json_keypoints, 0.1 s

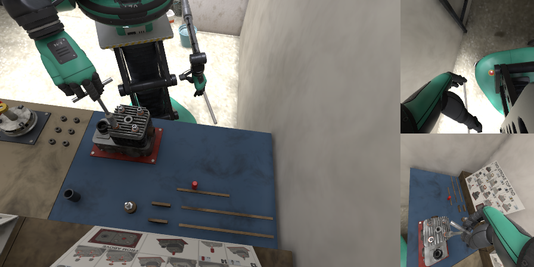R 429 -138 1118, -12 -5 -99, 92 37 -13, 2, tips 16 37 124, 24 53 126, 7 54 126, -10 43 58, -22 41 52. L 73 212 636, -60 -27 -76, -63 -43 65, 96, tips 15 12 123, 21 -106 124, 4 -106 125, -13 -107 122, -28 -104 102. Base. Camera 811 -29 1522, -44 20 -87, 31 95 6
{"right": {"points": [443.3, -132.0, 1237.0, 419.1, -141.9, 1119.4, 439.0, -133.8, 1116.6], "thumb": [15.7, 36.6, 124.3], "index": [24.1, 53.1, 125.8], "middle": [6.9, 53.6, 125.9], "ring": [-10.3, 42.6, 57.8], "little": [-22.0, 41.1, 52.4]}, "left": {"points": [144.9, 244.7, 726.5, 37.1, 187.3, 673.1, 109.9, 237.6, 598.1], "thumb": [15.1, 12.0, 123.1], "index": [21.1, -105.7, 124.2], "middle": [4.0, -106.2, 125.3], "ring": [-12.6, -106.9, 121.5], "little": [-28.1, -104.4, 102.2]}, "base": [0.0, 0.0, 0.000]}

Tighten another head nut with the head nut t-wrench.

{"right": {"points": [443.4, -132.1, 1235.4, 420.0, -141.6, 1117.7, 438.3, -134.1, 1115.1], "thumb": [16.5, 44.6, 121.7], "index": [23.3, 49.9, 124.6], "middle": [6.0, 49.6, 123.7], "ring": [-10.4, 42.7, 57.6], "little": [-21.3, 41.2, 53.2]}, "left": {"points": [144.8, 244.7, 726.6, 37.0, 187.3, 673.1, 109.7, 237.6, 598.2]}}
